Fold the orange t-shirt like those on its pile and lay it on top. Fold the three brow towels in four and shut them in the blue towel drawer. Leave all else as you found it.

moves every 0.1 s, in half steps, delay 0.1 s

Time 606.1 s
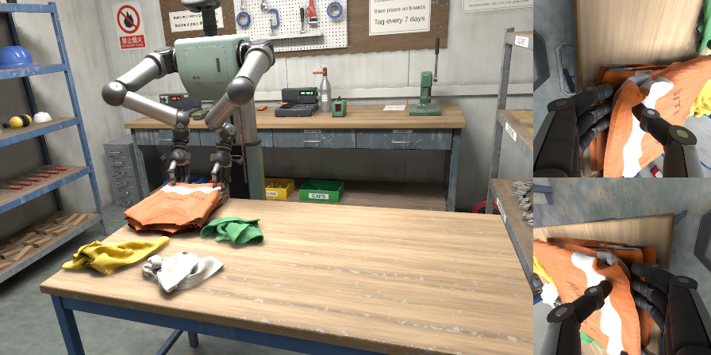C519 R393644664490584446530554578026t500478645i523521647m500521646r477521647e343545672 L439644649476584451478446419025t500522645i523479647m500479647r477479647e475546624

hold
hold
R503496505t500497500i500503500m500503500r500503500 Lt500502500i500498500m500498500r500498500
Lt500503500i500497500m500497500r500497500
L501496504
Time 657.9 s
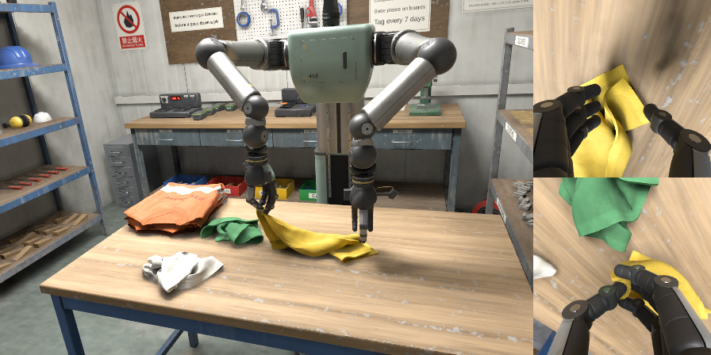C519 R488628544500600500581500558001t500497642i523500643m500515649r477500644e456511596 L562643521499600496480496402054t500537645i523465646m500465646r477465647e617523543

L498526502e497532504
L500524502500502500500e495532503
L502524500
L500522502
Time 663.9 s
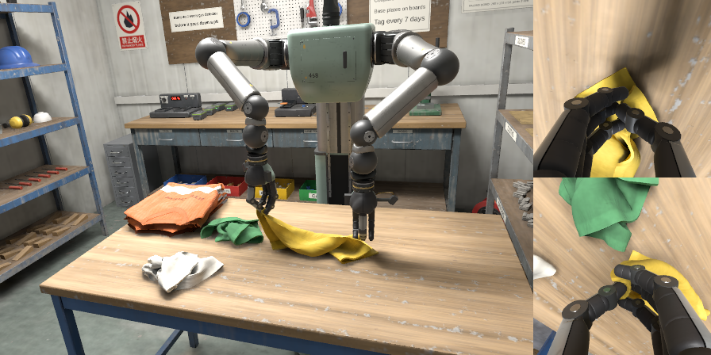C519 R488628544500600500581500558001t500497642i523500643m500515649r477500644e456511596 L563646522500600497475497403000t500501641i523498644m500489647r477500644e620530543

L502472500502500500500
L502478502502500500500i500501499m500513495r500501499
L502484500t500493496i500501499r500501499
L502490500i500501500
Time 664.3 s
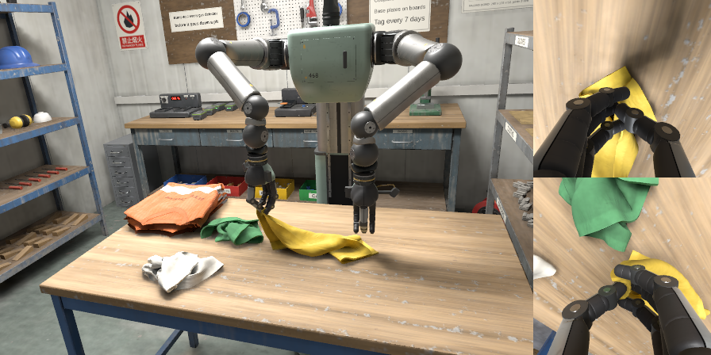C519 R488628544500600500581500558001t500497642i523500643m500515649r477500644e456511596 L563640522500600499475499403000t500500641i523500644m500489648r477501644e621526543

hold
Lt500496498i500499501m500511496r500499501
Lt500499500i500497502m500509497r500497502
L500500502t500504501i500495502m500506498r500494503
L500502500t500508502i500493502m500503498r500492502
L498502500t500513503i500490502m500497499r500488502
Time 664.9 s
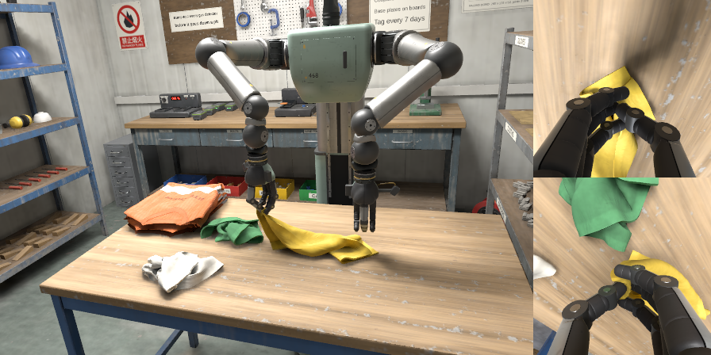C519 R488628544500600500581500558001t500497642i523500643m500515649r477500644e456511596 L563639522500600499475499403000t500502642i523498645m500489648r477500644e621526543

L498502500t500508502i500495501m500500499r500494501
L498502500t500508502i500494501m500496500r500493501
L500502500m500498500
L500502500t500506500i500494500m500495500r500494500
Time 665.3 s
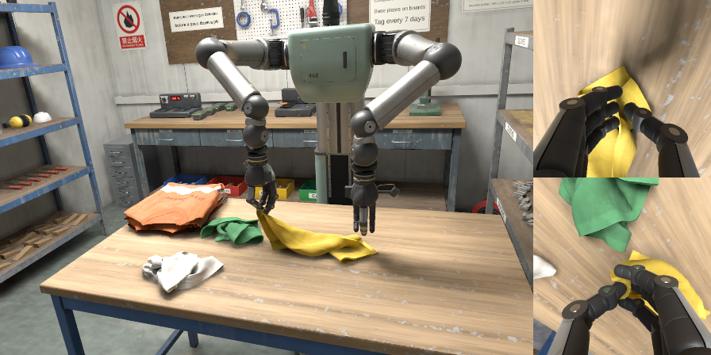C519 R488628544500600500581500558001t500497642i523500643m500515649r477500644e456511596 L563640521500600500475500403005t500511644i523491646m500489647r477491646e621527543

L500502500t500503500i500497500m500498500r500497500
L498502500t500505500i500495500m500496500r500495500
L498504500t500502500i500497500m500499500r500498500
Lt500505500i500495500m500495500r500495500
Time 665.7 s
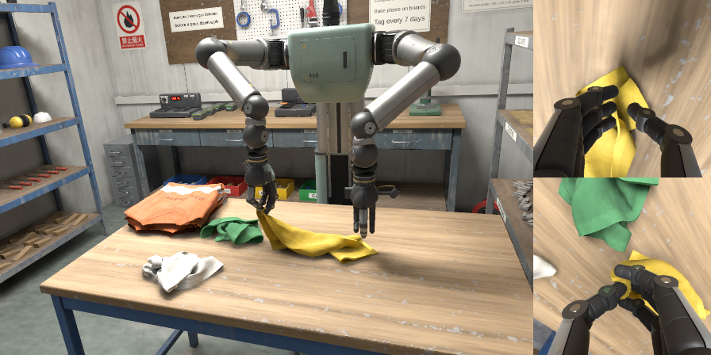C519 R488628544500600500581500558001t500497642i523500643m500515649r477500644e456511596 L563641521500600500475499403013t500516644i523486647m500485647r477485646e620527543

L500502500t500502500i500498500m500498500r500498500
L498502500t500505500i500495500m500495500r500495500
L498504500t500502500i500498500m500498500r500498500
Lt500505500i500495500m500495500r500495500
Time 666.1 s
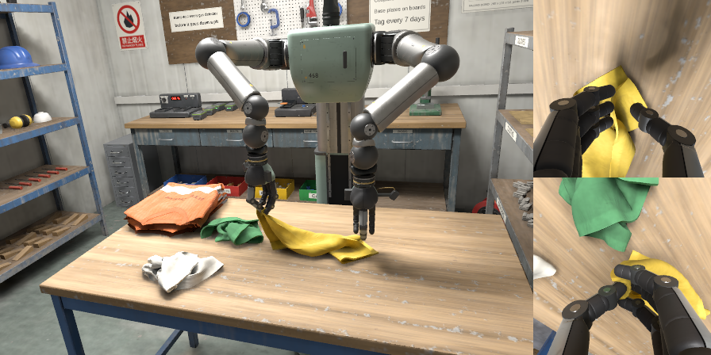C519 R488628544500600500581500558001t500497642i523500643m500515649r477500644e456511596 L562642520500600500475499403021t500520645i523482647m500482647r477482646e619528543

L500502500t500502500i500498500m500498500r500498500
L500502500t500505500i500495500m500495500r500495500
L500502500t500502500i500498500m500498500r500498500
L500502500t500505500i500495500m500495500r500495500
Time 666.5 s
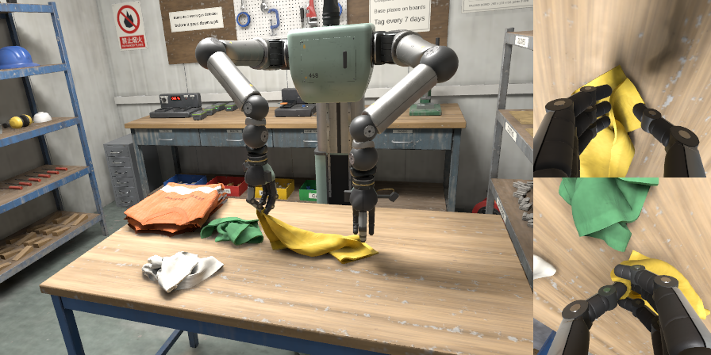C519 R488628544500600500581500558001t500497642i523500643m500515649r477500644e456511596 L562643520500600500475499403028t500523645i523478647m500478647r477478647e619528543

L500502500t500502500i500498500m500498500r500498500
L498502500502500500500t500505500i500495500m500496500r500495500
L498502500t500507500i500493500m500493500r500493500
Lt500510500i500490500m500490500r500490500
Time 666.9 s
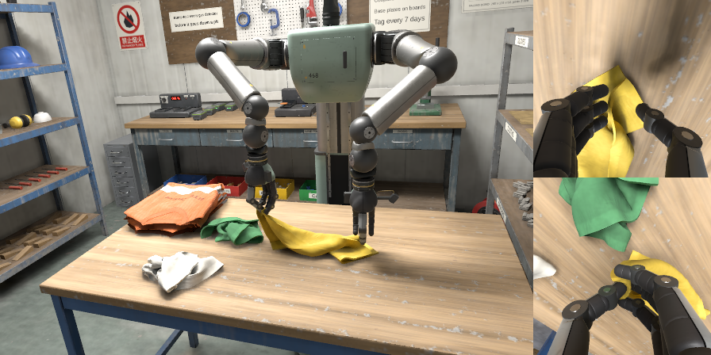C519 R488628544500600500581500558001t500497642i523500643m500515649r477500644e456511596 L562644519500600500475500403036t500527645i523474647m500474647r477474647e618529543

Lt500512500i500489500m500489500r500489500
Lt500511500i500490500m500490500r500490500
hold
Lt500501500i500500499m500500499r500501500
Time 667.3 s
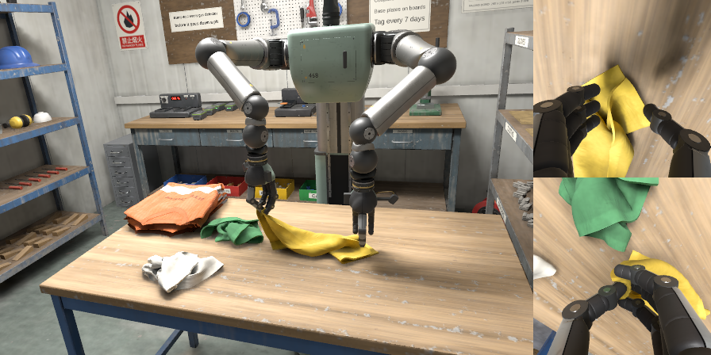C519 R488628544500600500581500558001t500497642i523500643m500515649r477500644e456511596 L561644519500600501475500403058t500538645i523463647m500463647r477463647e618529543

L498502502t500502500i500499500m500499500r500499500
L494508499t500502500i500498500m500498500r500499500
L490512498t500504500i500496500m500496500r500496500
L488514498500500498500t500501500i500499500m500499500r500499500
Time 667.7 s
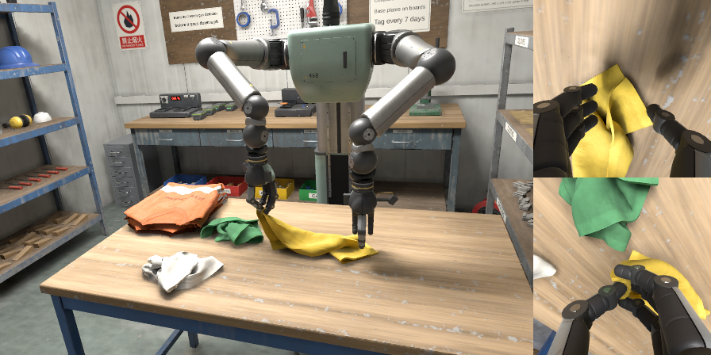C519 R488628544500600500581500558001t500497642i523500643m500515649r477500644e456511596 L561645519500600501475500403063t500541645i523460647m500460647r477460647e617530543

L490516498502500498500t500503500i500497500m500497500r500497500
L492516499i500498500
L496516499
L500516502
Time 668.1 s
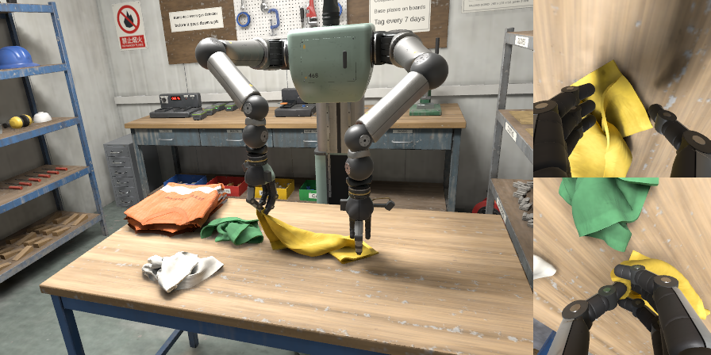C519 R488628544500600500581500558001t500497642i523500643m500515649r477500644e456511596 L559649518500600502475502403069t500544645i523457647m500457647r477458647e612533544

L502516502
L502516502
L502514502
L502514502
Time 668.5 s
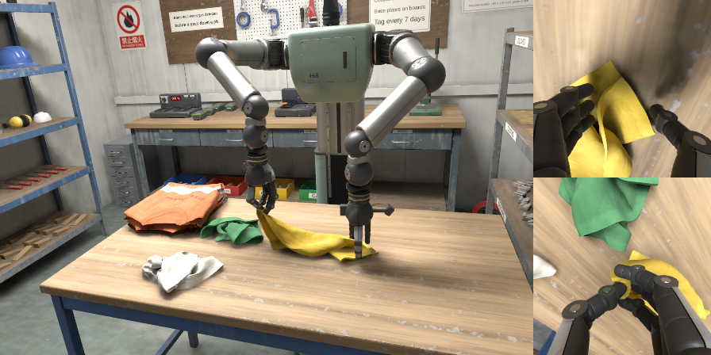C519 R488628544500600500581500558001t500497642i523500643m500515649r477500644e456511596 L559653518500600502475502403071t500545645i523457647m500457647r477457647e611536544

L502512502
L502508502
hold
hold
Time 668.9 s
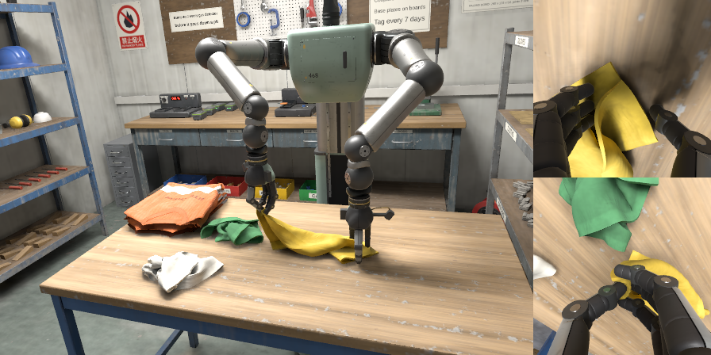C519 R488628544500600500581500558001t500497642i523500643m500515649r477500644e456511596 L559655518500600502475502403071t500545645i523457647m500457647r477457647e610538545

L500498502
hold
Lt500498500i500502500m500501500r500502500
L501498504i500501500r500501500
Lt500492500i500504500m500504500r500504500
Lt500498500i500502500m500502500r500501500
Lt500495500i500503500m500503500r500503500
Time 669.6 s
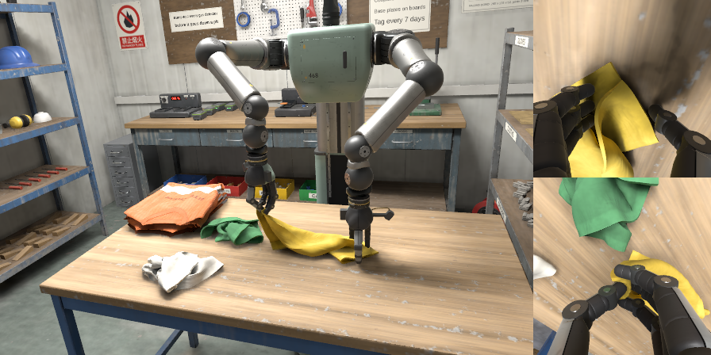C519 R488628544500600500581500558001t500497642i523500643m500515649r477500644e456511596 L559656518500600502475502403068t500543645i523458647m500458647r477458647e610538545

Lt500489498i500507499m500506499r500507499
L502498502t500483497i500510499m500510499r500510499
Lt500485497i500510499m500509499r500510499
Lt500491499i500507500m500507500r500507500
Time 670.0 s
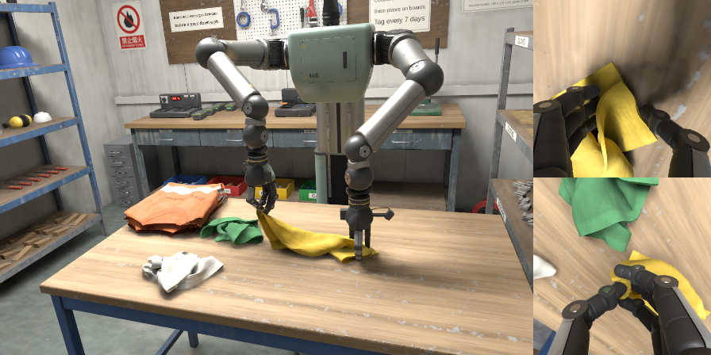C519 R488628544500600500581500558001t500497642i523500643m500515649r477500644e456511596 L559656518500600502475502403047t500530643i523466646m500465646r477466646e610538545

Li500505500m500505500r500505500
Lt500499501
L501498504t500502501i500501500m500501500r500501500
Lt500507502i500498501m500498501r500498501
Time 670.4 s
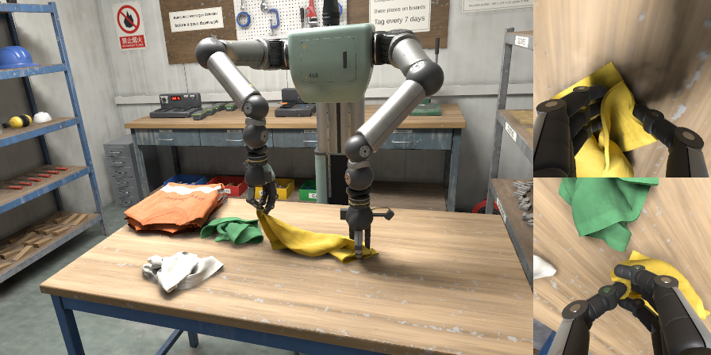C519 R488628544500600500581500558001t500497642i523500643m500515649r477500644e456511596 L559656518500600502475502403036t500525643i523472646m500471646r477472646e610538545

Lt500509502i500496501m500497501r500496501
Li500496501r500496501
Lm500498500r500497500
hold
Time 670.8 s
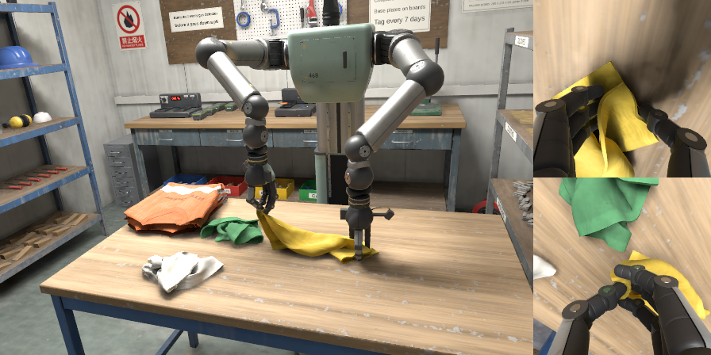C519 R488628544500600500581500558001t500497642i523500643m500515649r477500644e456511596 L559656518500600502475502403046t500532645i523469647m500469647r477469647e610538545

hold
Lt500498500i500502500m500502500r500502500
Lt500494499i500503499m500503499
Lt500488498i500506499m500506499r500506499
Lt500484496i500508498m500509498r500508498
Lt500486497i500508499m500508499r500509499
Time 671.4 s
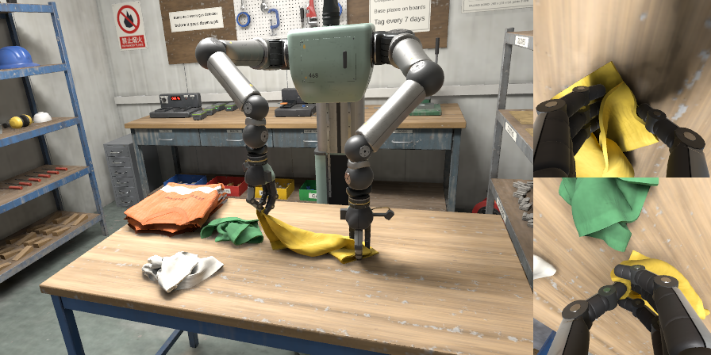C519 R488628544500600500581500558001t500497642i523500643m500515649r477500644e456511596 L559656518500600502475502403037t500527644i523472646m500472646r477471646e610538545

L501498504t500490497i500507499m500508499r500507499
Lt500494499i500506500r500506500
Lt500498500m500504500
L502498502t500498500i500503500m500503500r500503500
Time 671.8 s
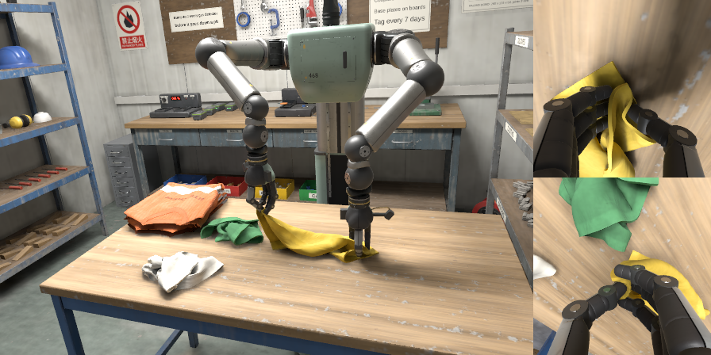C519 R488628544500600500581500558001t500497642i523500643m500515649r477500644e456511596 L559656518500600502475502403018t500515641i523480645m500480645r477480645e611538545

Li500503500m500503500r500503500
L501498504t500497500i500503500m500503500r500503500
Lt500493498i500505499m500505499r500505499
Lt500493498i500505499m500505499r500505499
Lt500493498i500505499m500505499r500505499
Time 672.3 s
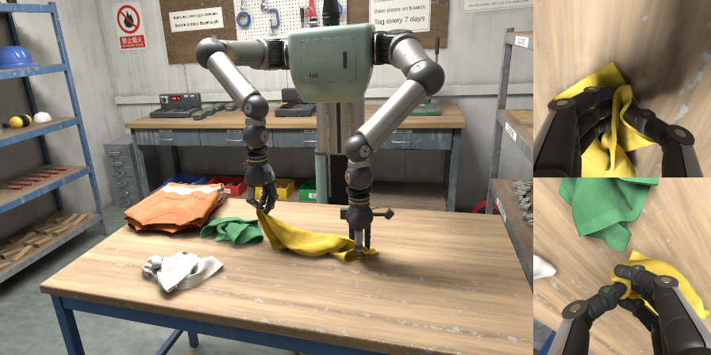C519 R488628544500600500581500558001t500497642i523500643m500515649r477500644e456511596 L559656519500600502475502403011t500513641i523484645m500484645r477483645e611538545

Lt500494498i500504499m500504499r500504499
L501498504i500504500m500505500r500504500
Lt500495499i500503500
Lt500495499i500503500m500506499r500503500
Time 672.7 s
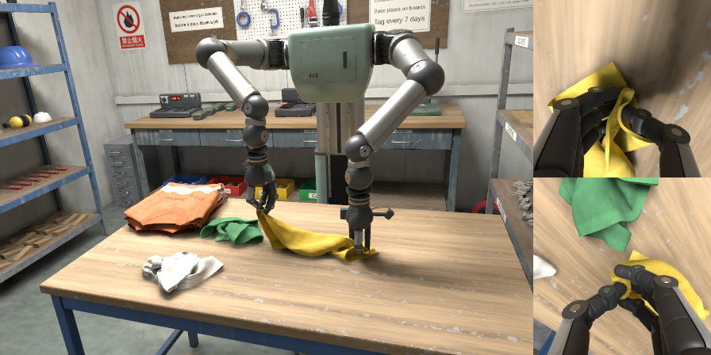C519 R488628544500600500581500558001t500497642i523500643m500515649r477500644e456511596 L559656519500600502475502403004t500508640i523489644m500486645r477488644e611537545

L502498502t500494498r500503499
Lt500493498i500503500m500507498r500503499
Lm500508498
L501498504r500503500
Lt500493497i500503499
Lt500492497m500509497r500503500
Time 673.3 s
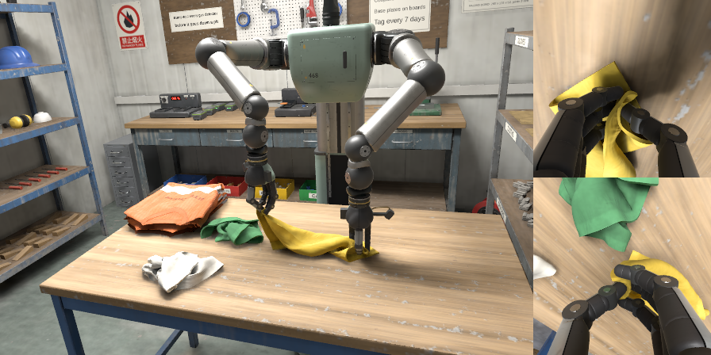C519 R488628544500600500581500558001t500497642i523500643m500515649r477500644e456511596 L559656519500600502475502403003t500507641i523492644m500486646r477492644e611537545

Lm500510497
Li500503499
Lt500492496r500503499
L502498502t500491496
R502492502 L504490501m500511497
R504486503 L508480501
R506482503 L510470500i500503499
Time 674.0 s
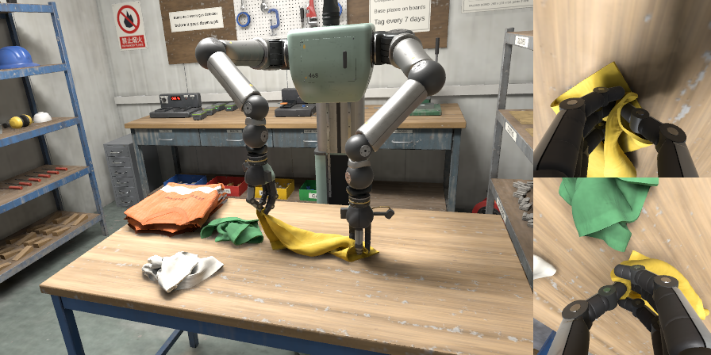C519 R488627544500600500581500558001t500497642i523500643m500515649r477500644e456510596 L559655519500600502475502403003t500507642i523494644m500486647r477494644e612537545

R506480503 L510466500
R506476501 L512460500
R506474501 L512456500m500511496r500503499
R508472503 L516456499
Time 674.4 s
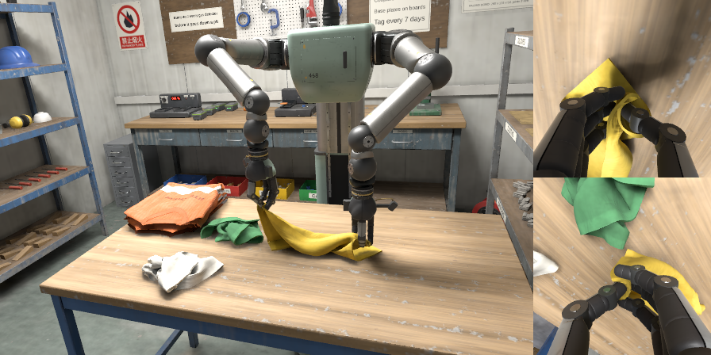C519 R489623544500600500581500558001t500497642i523500643m500515649r477500644e456508596 L561648519500600501475501403003t500507642i523494644m500486647r477494644e616532544

R508472503 L516454499
R508470501 L516452499
R508470501 L516452501e516468499
R508472501 L516454499e514470499
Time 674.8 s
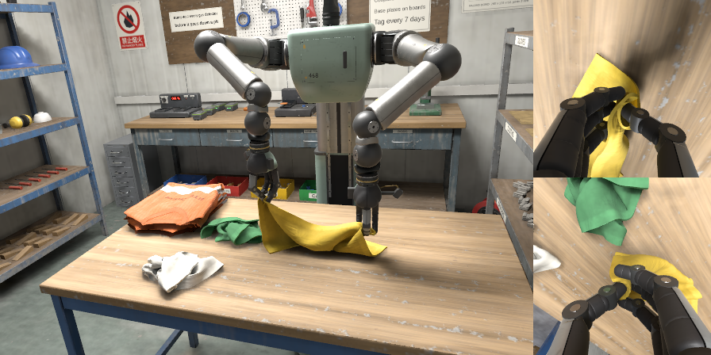C519 R490618544500600500581500558001t500497642i523500643m500515649r477500644e456505597 L565638518500600502475502403003t500507642i523495644m500486647r477495644e621526543

R508474503 L516456501e514472499
R509474504 L518454501498500500500
R511472504498498502500e506480499 L520454500
R511470504496498501500 L524452500496500501500
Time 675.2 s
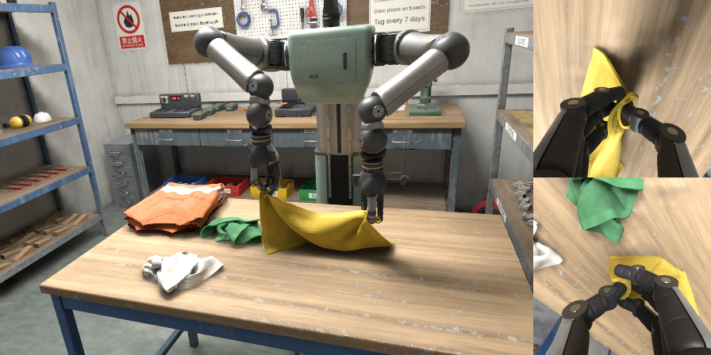C519 R492612544500600500581500558001t500497642i523500643m500515649r477500644e456502598 L568629518500600501475501403003t500507642i523495644m500486647r477495644e626519543

R515470507496498501500 L526454501496500501500
R515470507498498502500 L526452501496500501500
R515468505498498502500 L526446501t500490495
R517468505496498501500 L530446501498500502500
